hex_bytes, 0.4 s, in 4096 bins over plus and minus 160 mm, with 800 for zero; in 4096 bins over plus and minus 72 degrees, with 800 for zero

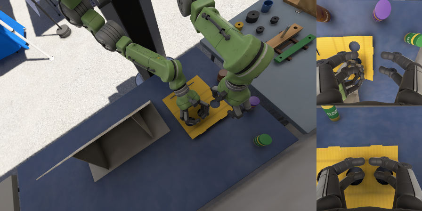R 33 632 173, 38 72 -59, -84 0 -54, 6, tips 18 -15 128, 18 7 127, -18 18 132, -18 -18 132. L 137 543 202, 3 100 -4, 50 -5 -87, 44, tips 19 30 131, 18 -30 131, -18 -30 131, -18 30 131. Base. Camera 655, -22 90 37, 97 23 0

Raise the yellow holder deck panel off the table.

90580F6337D196D824FFF80081E7F58007E27EA8007D77DD8008257DD800800800800800800A72800800800800800800800800800800800800800800800
